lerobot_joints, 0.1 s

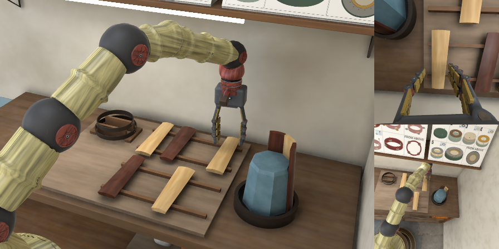R joints -1 53 -3 63 -3 68 -24, 804 -1 86, -3 -5 -100, -45 89 -4, 66. Torso joints 97. Base. Camera -134 -713 839, 62 59 -52, 70 -72 1
{"j1.pos": -0.9, "j2.pos": 53.3, "j3.pos": -3.4, "j4.pos": 63.3, "j5.pos": -3.2, "j6.pos": 67.9, "j7.pos": -24.4, "grip.pos": 50, "t1.pos": 97.5, "forward.pos": 0.0, "left.pos": 0.0, "turn_left.pos": 0.0}

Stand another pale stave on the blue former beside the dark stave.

{"j1.pos": -0.4, "j2.pos": 53.2, "j3.pos": -2.5, "j4.pos": 64.4, "j5.pos": 0.0, "j6.pos": 64.2, "j7.pos": -21.2, "grip.pos": 50, "t1.pos": 97.5, "forward.pos": 0.3, "left.pos": 0.0, "turn_left.pos": 0.0}
